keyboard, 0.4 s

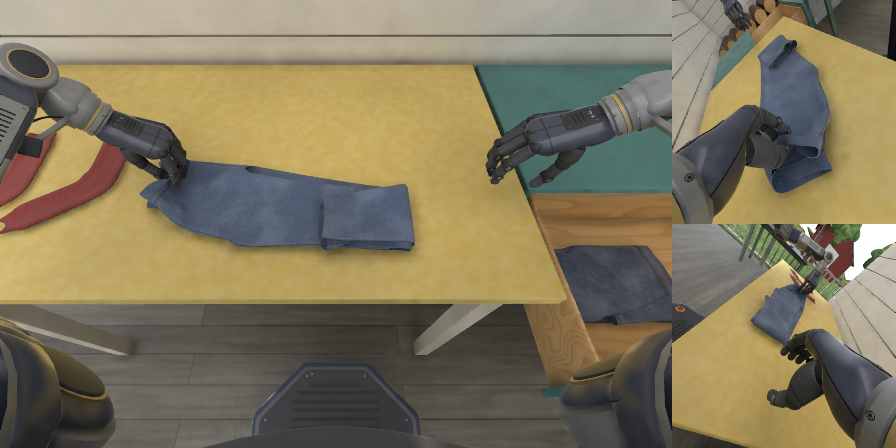R 309 406 344, -18 98 1, -98 -18 4, 60, tips 15 9 124, 21 84 125, 4 84 125, -13 84 122, -28 87 109. L -328 467 396, 3 100 0, -100 3 1, 0, tips 18 -48 121, 27 -59 125, 5 -57 125, -13 -53 122, -27 -55 109. Base. Head 0 58. Camera 1314, 0 85 53, 100 0 0

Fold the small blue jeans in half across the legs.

L> a6 f16 w1 l1 thumb -1 4 5 index 0 -2 1 middle 0 -1 1
